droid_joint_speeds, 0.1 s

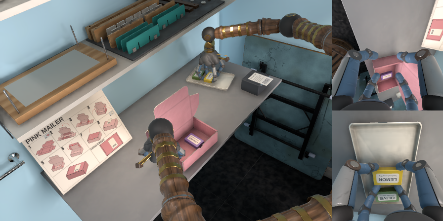R joints 70 78 -97 66 82 -79 -33, 672 -701 928, 0 0 -100, 86 51 0, 74, tips 0 -47 178, 47 -2 178, -2 46 178, -47 2 178. L joints 38 85 -95 101 81 -64 -103, 742 45 1056, 21 -31 -93, 96 25 13, 79, tips 0 50 179, 50 0 179, 0 -49 179, -49 0 179. Torso joints 418. Base. Camera 426 672 1940, 29 -68 -67, -95 -28 -13

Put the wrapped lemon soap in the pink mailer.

[0.03, 0.14, 0.00, 0.10, 0.11, -0.06, 0.05, 0.70, 0.000, 0.000, 0.000, 0.000, 0.000, 0.000, 0.000, 0.000, 0.000, 0.000, 0.000, 0.000, 0.00, 0.01, 0.01, 0.01, 0.01, 0.00, 0.00, 0.59, 0.000, 0.000, 0.000, 0.000, 0.000, 0.000, 0.000, 0.000, 0.000, 0.000, 0.000, 0.000, -0.005, 0.000, 0.000, 0.00]
